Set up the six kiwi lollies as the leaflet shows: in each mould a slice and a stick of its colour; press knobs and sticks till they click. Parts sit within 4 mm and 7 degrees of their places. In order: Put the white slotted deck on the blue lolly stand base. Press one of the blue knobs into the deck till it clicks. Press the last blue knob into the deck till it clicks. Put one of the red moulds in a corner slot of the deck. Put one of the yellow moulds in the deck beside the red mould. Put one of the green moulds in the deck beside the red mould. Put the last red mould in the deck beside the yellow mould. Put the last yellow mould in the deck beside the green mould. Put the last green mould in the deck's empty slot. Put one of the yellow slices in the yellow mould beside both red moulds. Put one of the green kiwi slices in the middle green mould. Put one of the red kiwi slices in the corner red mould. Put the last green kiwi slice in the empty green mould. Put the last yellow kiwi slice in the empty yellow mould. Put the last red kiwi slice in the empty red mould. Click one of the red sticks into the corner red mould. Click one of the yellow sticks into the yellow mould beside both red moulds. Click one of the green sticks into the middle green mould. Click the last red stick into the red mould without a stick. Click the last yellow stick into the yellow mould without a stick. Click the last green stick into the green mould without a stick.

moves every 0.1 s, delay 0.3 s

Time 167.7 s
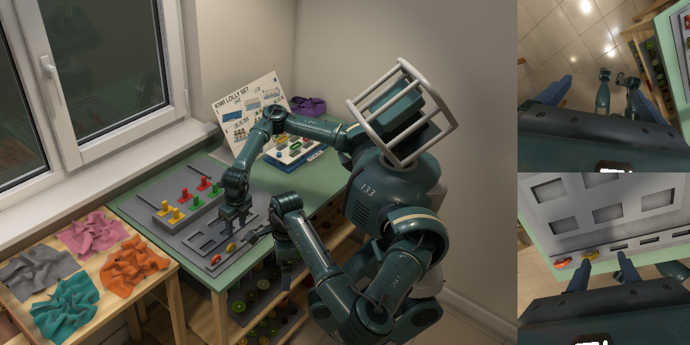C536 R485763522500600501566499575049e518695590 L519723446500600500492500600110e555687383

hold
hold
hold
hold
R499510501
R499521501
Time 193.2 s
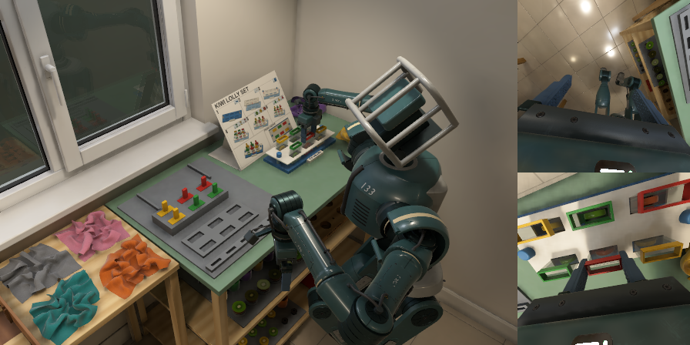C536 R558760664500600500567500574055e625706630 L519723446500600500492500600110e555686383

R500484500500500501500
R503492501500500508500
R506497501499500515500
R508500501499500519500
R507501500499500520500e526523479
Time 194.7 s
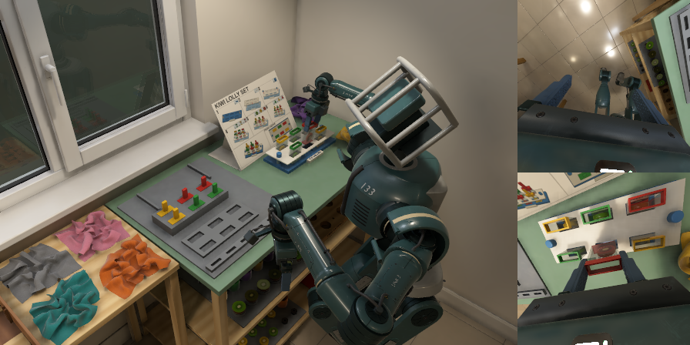C536 R560749663486599499567510574055e632709625 L519723446500600500492500600110e555686383

R500506500
R500512500
R500515500
R500516500e501505499
R501518500e501506499
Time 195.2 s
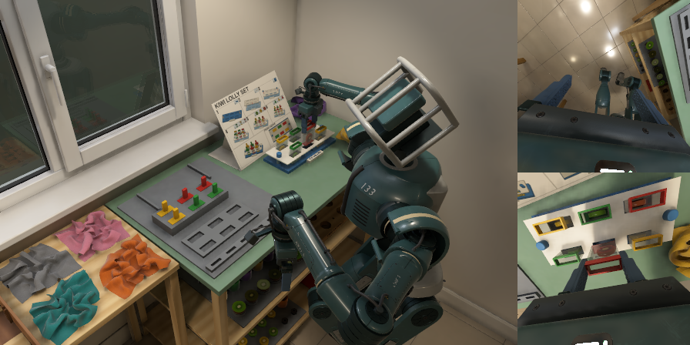C536 R558750663500600500567500574055e624703630 L519723446500600500492500600110e555686383

R500520500
R500519500
R500515500
R500508500
R500503499
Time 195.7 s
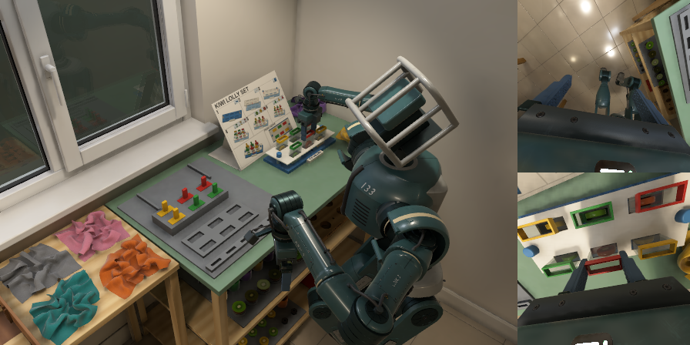C536 R558760663500600500567500574055e625705630 L519723446500600500492500600110e555686383

hold
hold
R500500500500500500511
hold
hold
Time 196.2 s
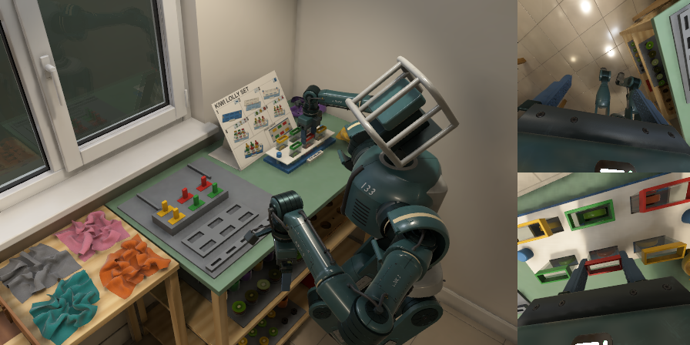C536 R559763663500600500567500574055e625705630 L519723446500600500492500600110e555686383

hold
R500497500
R500486500
R501476499e502500499
R504478495502500502500
R507485491504500505500
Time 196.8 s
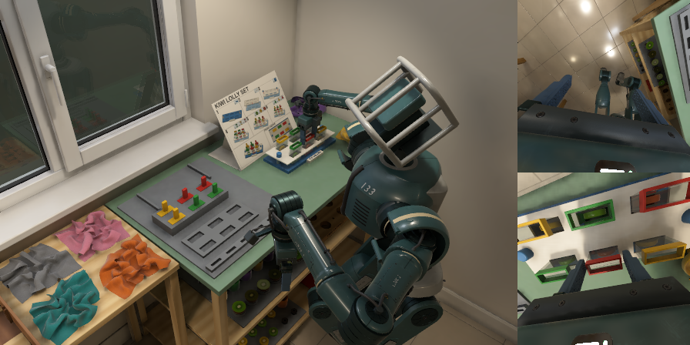C536 R558763663500600500567500574066e625705630 L519723446500600500492500600110e555686383

R511491487507500508500
R513494485508500509500
R511496487506500507500
R506498491504500505500
R502499496
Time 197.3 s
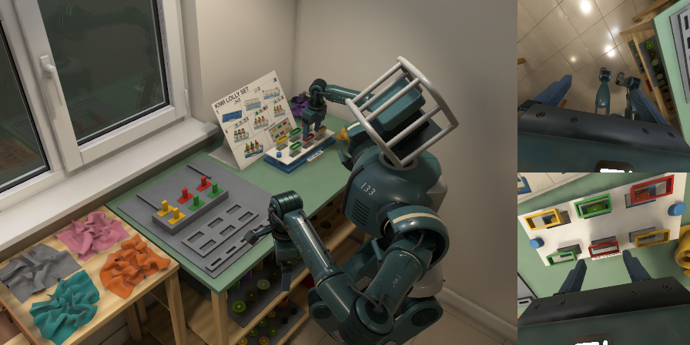C536 R561754660493600506567500574066e633706625 L519723446500600500492500600110e555686383

R501500499
R500500500500500500500
hold
hold
R497502505498500497500
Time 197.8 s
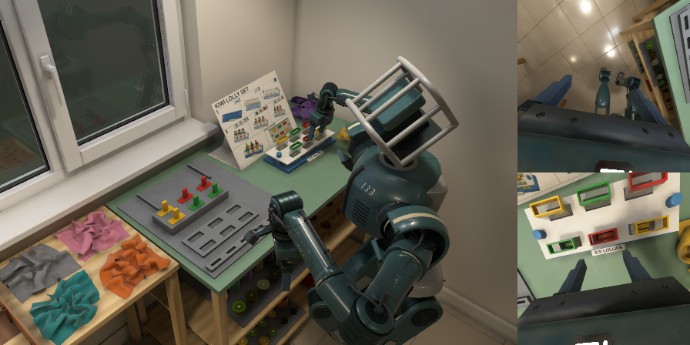C536 R565752656485598513568500574066e640708619 L519723446500600500492500600110e555686383

R493504509495500495500
R490505512494500494500
R490505512494500493500
R491505511494500493500e474497517
R492507510494500494500
R494512507497500496500
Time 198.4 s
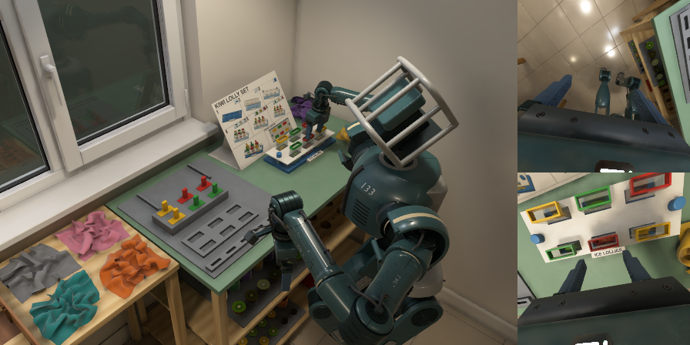C536 R562754659491599508568500574066e635706624 L519723446500600500492500600110e555686383

R497518504
R499518501500500500500
R500514500
R500508500
hold
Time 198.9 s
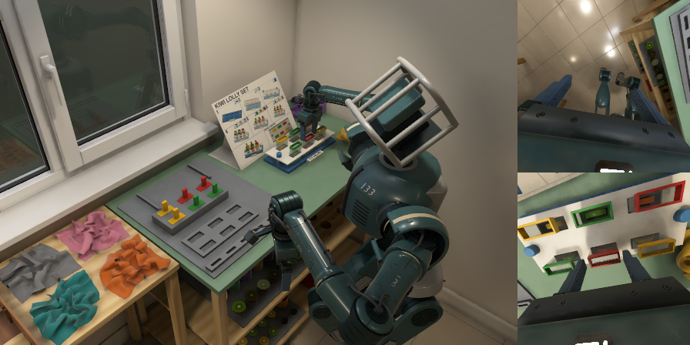C536 R559759663500600500568500574066e625705630 L519723446500600500492500600110e555686383

hold
R500500500500500500482
hold
hold
hold
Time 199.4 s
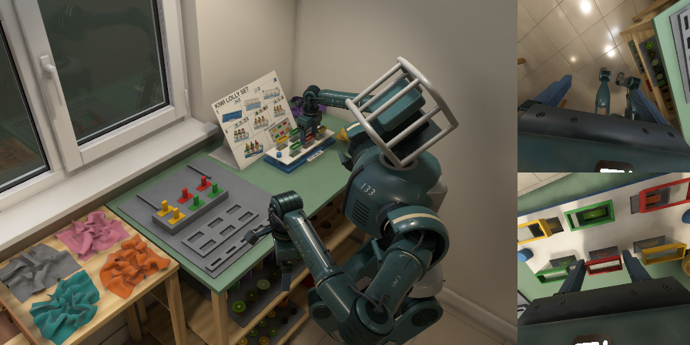C536 R559763663500600500567500574066e625705630 L519723446500600500492500600110e555686383

hold
hold
R500490500500500500490e500501500
R500480500e500500500
R500475500e500498500
R500475500e498498501
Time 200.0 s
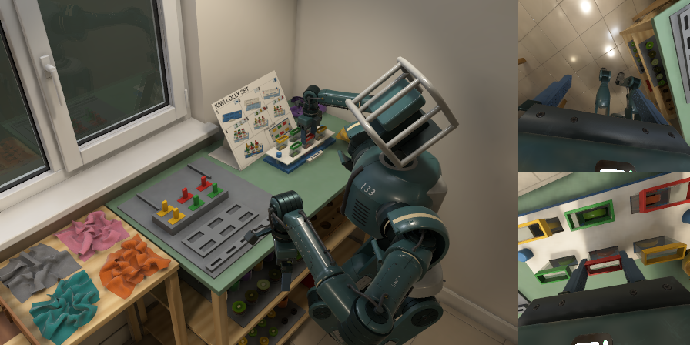C536 R559763663500600500567500574055e625705630 L519723446500600500492500600110e555686383

R500480500e499496501
R499486499501500499500e499496501
R498493498504500496500e496497502
R497498497508500493500
R497501496510500491500
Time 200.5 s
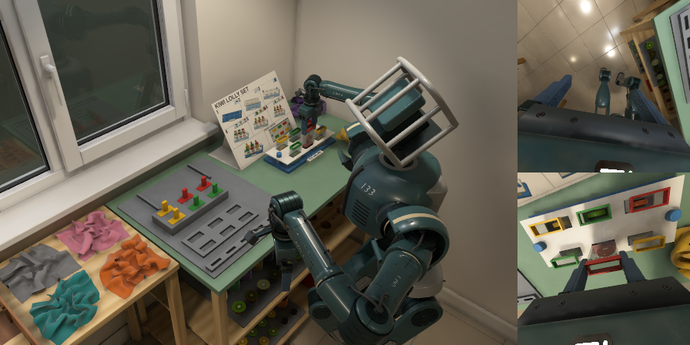C536 R559751663500600500568500574055e625704630 L519723446500600500492500600110e555686383

R497501496510500491500
R497500498506500494500
R499500500501500498500
R502500502496500503500
R503499503493500507500
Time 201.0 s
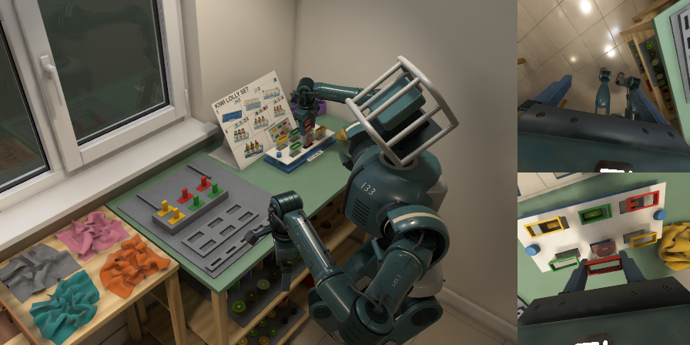C536 R557750662513598515566480572055e621701631 L519723446500600500492500600110e555686383

R503499503493500507500
R501499502494500506500
R501500501496500504500
R501500501497500503500
R501500501498500502500
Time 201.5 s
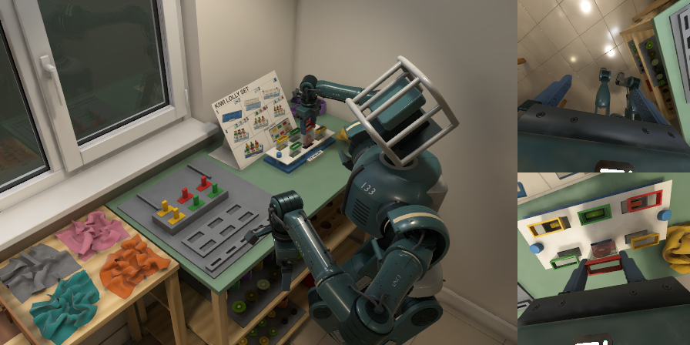C536 R558750663506600506567491574055e623702631 L519723446500600500492500600110e555686383

R501500501498500502500
R501500501498500502500
hold
R500500500499500501500
hold
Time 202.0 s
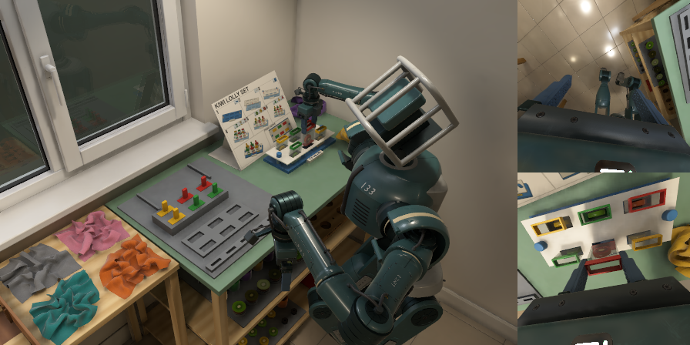C536 R558750663501600501567499574055e624703630 L519723446500600500492500600110e555686383

R500505500
R500511500
R501514500e500504500
R501515500e500504500
R500517500e499505500
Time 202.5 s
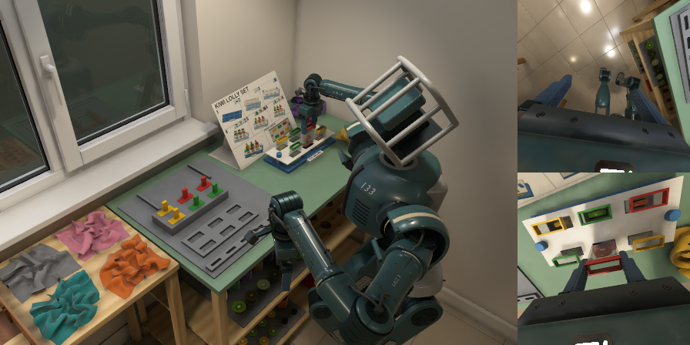C536 R558752663499600500567500574055e625703630 L519723446500600500492500600110e555686383

R500518500
R500516500
R500513500
R500507500
hold
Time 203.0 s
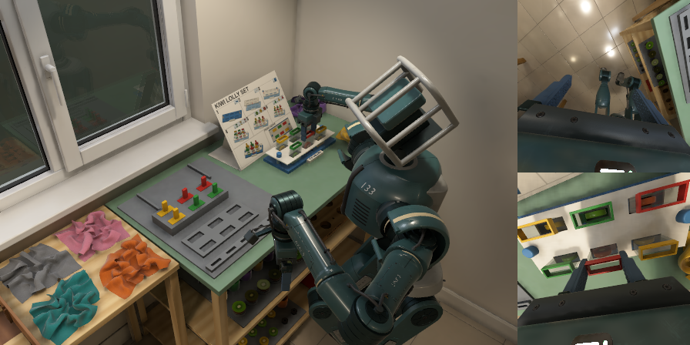C536 R558761663500600500567500574055e625705630 L519723446500600500492500600110e555686383

R500500500
hold
R500500500500500500511
hold
hold
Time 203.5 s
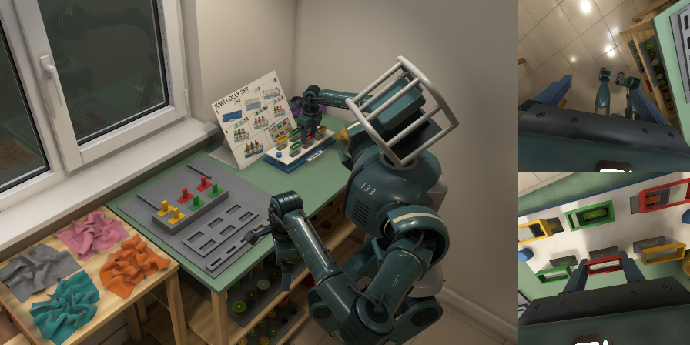C536 R558763663500600500567500574055e625705629 L519723446500600500492500600110e555686383

hold
R500498500
R500487500
R501476499
R504477495502500502500e509502495
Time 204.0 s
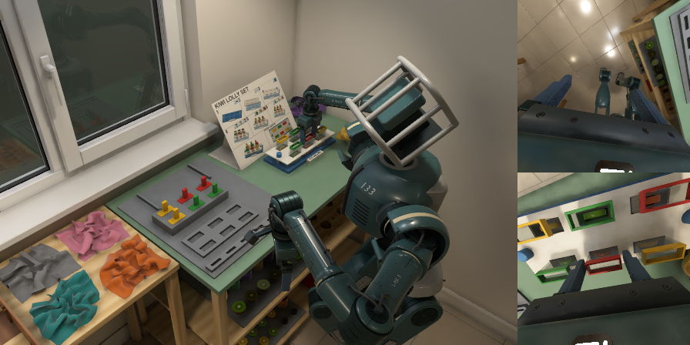C536 R558763663500600500567500574066e625705630 L519723446500600500492500600110e555686383

R507485491504500505500e519505489
R511491487507500508500e528507482
R513494485508500508500
R510496486507500507500
R506497491504500505500
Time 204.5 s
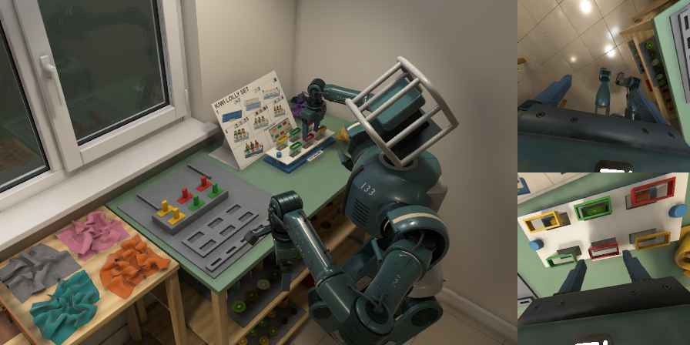C536 R561754661495600504567500574066e629705627 L519723446500600500492500600110e555686383

R503499496502500503500
R501500499
hold
hold
R487500493499495499460
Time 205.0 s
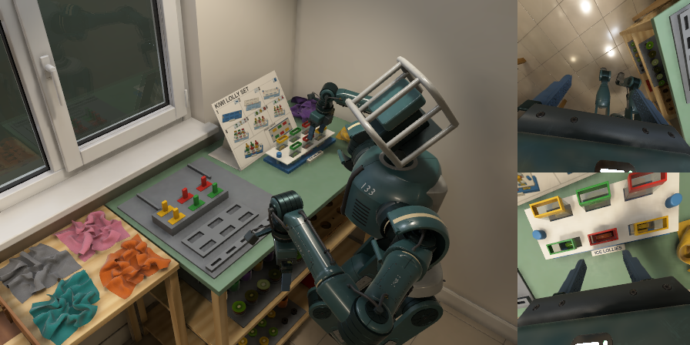C536 R565752656485598514567500574066e641708619 L519723446500600500492500600110e555686383

R473500485500489498460
R462501479500484497460e475497520
R457500476500482497500e466499523
R454500474500482498500e461498523
R453500474500482498500
